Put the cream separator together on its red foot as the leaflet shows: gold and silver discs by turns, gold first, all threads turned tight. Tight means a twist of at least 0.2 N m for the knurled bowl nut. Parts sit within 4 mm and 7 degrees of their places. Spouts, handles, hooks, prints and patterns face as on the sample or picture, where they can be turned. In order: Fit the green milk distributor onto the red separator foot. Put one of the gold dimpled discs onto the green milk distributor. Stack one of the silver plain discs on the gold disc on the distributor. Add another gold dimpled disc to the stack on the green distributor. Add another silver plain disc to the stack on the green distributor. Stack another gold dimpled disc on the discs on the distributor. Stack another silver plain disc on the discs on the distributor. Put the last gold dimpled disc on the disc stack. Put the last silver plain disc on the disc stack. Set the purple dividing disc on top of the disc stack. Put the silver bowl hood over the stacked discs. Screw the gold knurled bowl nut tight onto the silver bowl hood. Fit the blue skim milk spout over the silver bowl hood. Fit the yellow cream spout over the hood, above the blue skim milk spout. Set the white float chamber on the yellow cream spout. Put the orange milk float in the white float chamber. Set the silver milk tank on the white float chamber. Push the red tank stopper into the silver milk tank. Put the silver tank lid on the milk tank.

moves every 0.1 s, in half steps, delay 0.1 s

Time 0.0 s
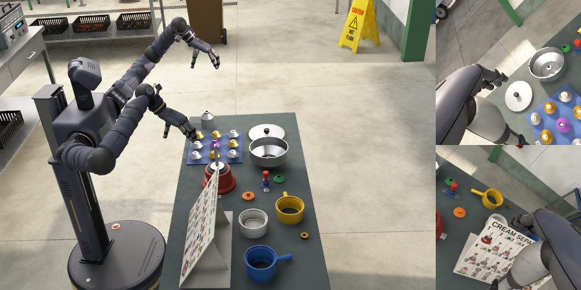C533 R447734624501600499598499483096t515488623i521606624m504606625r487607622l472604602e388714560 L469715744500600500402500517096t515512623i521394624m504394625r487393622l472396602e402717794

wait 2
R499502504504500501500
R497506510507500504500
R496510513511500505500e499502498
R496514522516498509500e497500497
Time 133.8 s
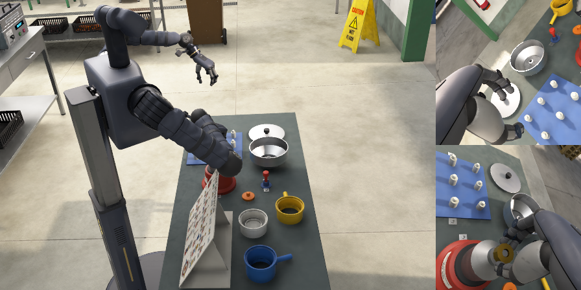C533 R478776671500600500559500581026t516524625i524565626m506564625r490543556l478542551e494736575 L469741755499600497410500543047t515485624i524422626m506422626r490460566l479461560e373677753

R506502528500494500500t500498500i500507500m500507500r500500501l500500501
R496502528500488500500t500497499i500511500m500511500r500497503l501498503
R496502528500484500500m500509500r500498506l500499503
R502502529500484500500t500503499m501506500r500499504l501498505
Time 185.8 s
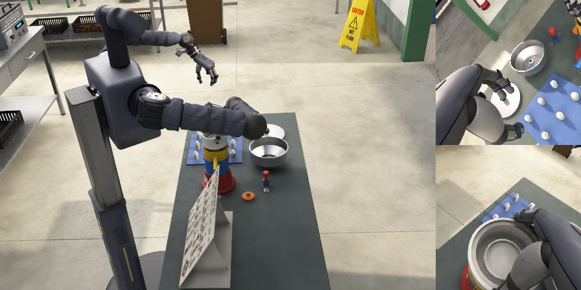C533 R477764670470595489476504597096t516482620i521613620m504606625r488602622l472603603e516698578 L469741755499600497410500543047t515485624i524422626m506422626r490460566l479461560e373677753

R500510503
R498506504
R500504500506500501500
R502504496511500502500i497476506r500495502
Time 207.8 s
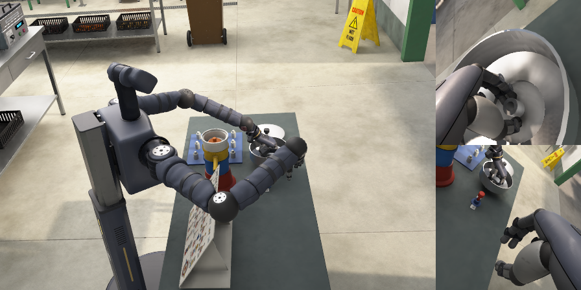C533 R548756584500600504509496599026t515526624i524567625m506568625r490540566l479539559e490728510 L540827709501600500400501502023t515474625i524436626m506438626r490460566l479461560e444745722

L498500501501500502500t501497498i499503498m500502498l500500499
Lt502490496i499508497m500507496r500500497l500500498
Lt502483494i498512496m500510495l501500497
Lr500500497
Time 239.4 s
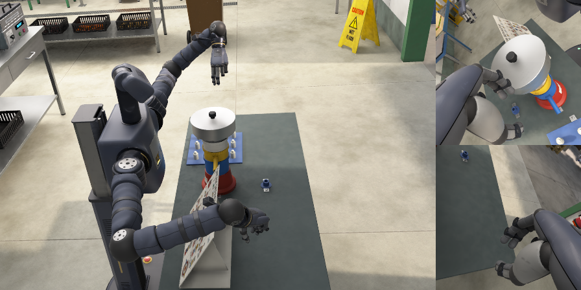C533 R510756508502600503560497580026t515526624i524567625m506568625r490540566l479539559e421728475 L483719714500600499503501600045t514484624i524424625m507424626r490459566l478461559e429720750

L504498527e492482499
L504498523e487480499
Le494492500
hold
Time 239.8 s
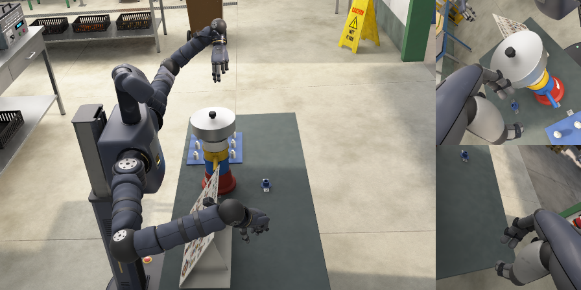C533 R510756508502600503560497580026t515526624i524567625m506568625r490540566l479539559e421728475 L484718720500600499503501600045t514484624i524424625m507424626r490459566l478461559e427717750

hold
hold
hold
hold
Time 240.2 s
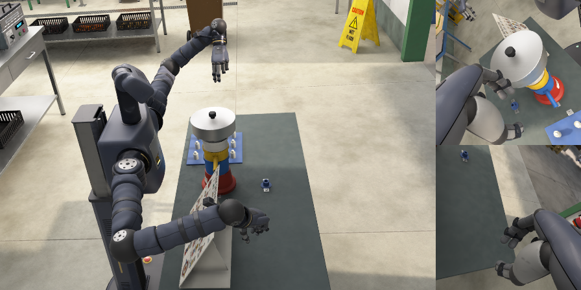C533 R510756507502600503560496580026t515526624i524567625m506568625r490540566l479539559e421728475 L484718719500600500503500600045t514484624i524424625m507424626r490459566l478461559e427717750

hold
L500500500
hold
hold
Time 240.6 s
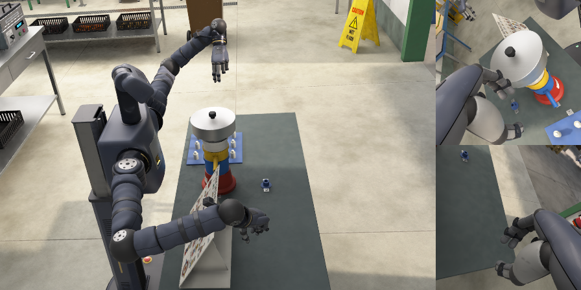C533 R510756507502600503560496580026t515526624i524567625m506568625r490540566l479539559e421728475 L484718719500600500503500600045t514484624i524424625m507424626r490459566l478461559e427717750

hold
hold
hold
hold
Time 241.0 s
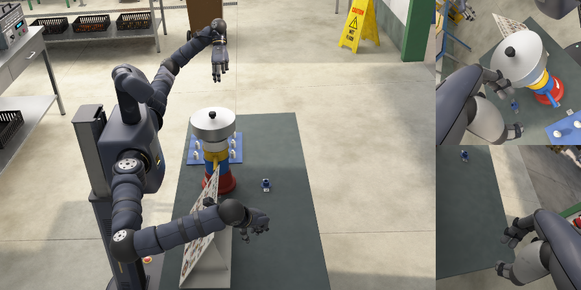C533 R510756507502600503560496580026t515526624i524567625m506568625r490540566l479539559e421728475 L484718719500600500503500600045t514484624i524424625m507424626r490459566l478461559e427717750

done
